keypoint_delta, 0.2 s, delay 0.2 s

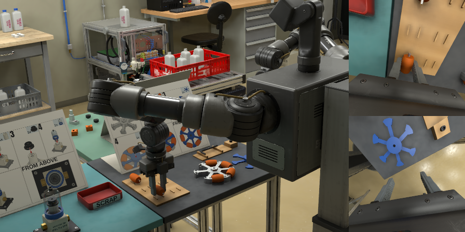R 329 745 1847, 0 100 0, -34 0 94, 70. L -94 821 1519, 0 100 0, 81 0 58, 29. Base. Camera 1697, -2 34 94, 100 5 0

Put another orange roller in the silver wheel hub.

R500500500 L523478528497499494503500514 B500500500
